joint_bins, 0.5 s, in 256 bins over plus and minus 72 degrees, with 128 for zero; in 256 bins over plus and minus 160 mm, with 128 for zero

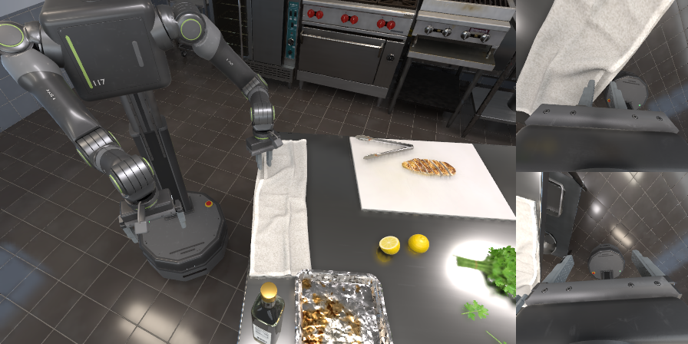R joints 54 -17 64 -5 -116 22, 601 8 194, 0 0 -100, 0 -100 0, 110. L joints -4 38 118 39 -102 22, 377 383 81, 11 -1 -99, 10 -99 2, 27. Torso joints 890. Camera 1060 115 834, -64 23 -73, 35 94 -1

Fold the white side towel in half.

128 128 128 128 128 128 255 112 144 138 135 138 170 62 128
